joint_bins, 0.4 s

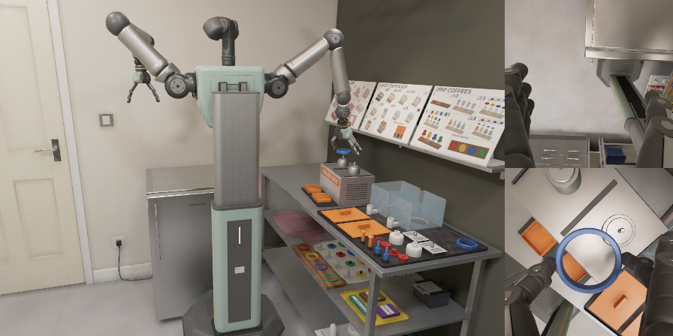R joints 10 134 -106 125 20 -4 -145, 92 -650 304, 27 -26 -93, -71 -71 -1, 72, tips 0 -46 145, 23 84 143, 0 44 146, -23 85 143. L joints 0 137 9 120 -69 43 -137, 392 400 564, 0 0 -100, 0 -100 0, 126, tips 0 76 145, 23 -74 147, 0 -74 147, -23 -74 147. Torso joints 936. Base. Camera -1610 324 728, 93 -25 -27, -26 -97 1

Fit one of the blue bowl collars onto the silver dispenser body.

128 128 128 128 128 128 128 115 128 128 128 128 128 128 128 128 128 128 128 128 128 128 128 128 128 128 128 255 128 128 128 128 128 128 128 128 128 128 128 128 128 133 132 132
